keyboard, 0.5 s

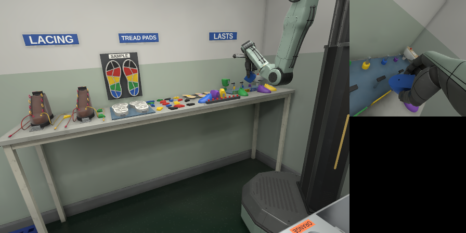R 593 146 1423, 12 98 16, 62 -20 76, 43, tips 19 24 148, 31 87 150, 9 84 150, -13 50 68. Base. Camera 1111, -2 31 95, 100 7 0

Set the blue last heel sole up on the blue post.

> d11 r17 w93 i21 e13 j18 x15 ring -1 2 -1
